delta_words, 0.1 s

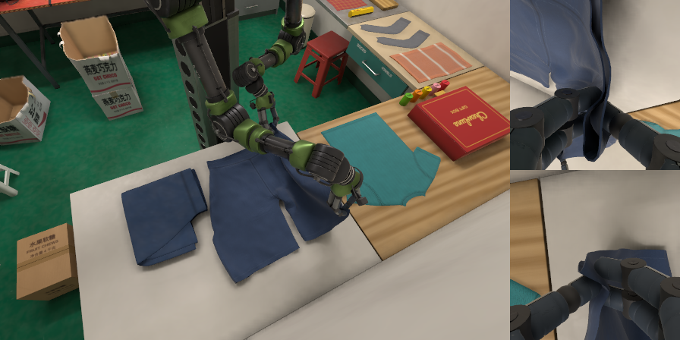R 309 682 263, 23 92 -31, -91 10 -39, 0, tips 0 -4 141, 12 8 144, -12 8 144. L 106 758 626, 26 63 -73, 76 33 56, 0, tips 0 6 146, 12 -3 147, -12 -6 148. Base. Camera 865, 4 87 50, 100 -5 0

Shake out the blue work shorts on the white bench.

R left 2 up 6 tipaway 0 open 1t500518489i500482492m500484492 L right 0t500469479i500524486m500527485 B500500500
